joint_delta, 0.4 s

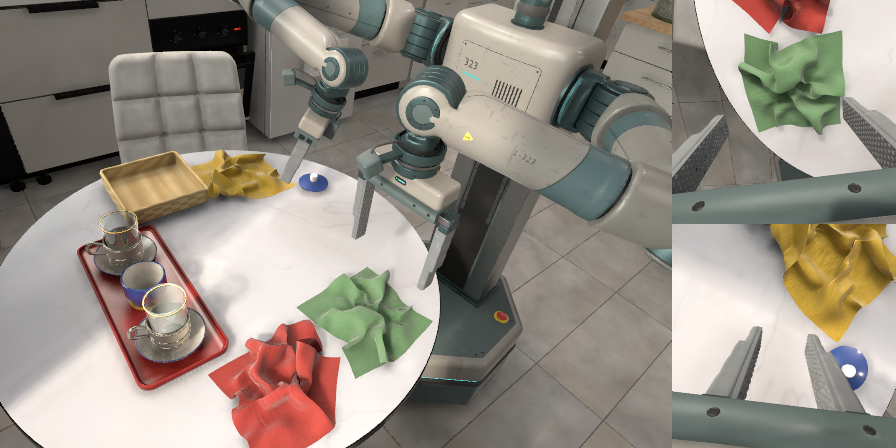R joints 108 36 -105 129 -93 95 -31, 505 -206 842, 20 -28 -94, -84 -55 -1, 49. L joints 98 33 -81 100 99 -101 69, 599 149 917, 0 -1 -100, 0 -100 1, 128. Torso joints 538. Camera 1058 428 1409, -58 -50 -64, -72 69 11

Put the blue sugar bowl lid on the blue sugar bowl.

R478509491621524516725496 L500500500500499500500500
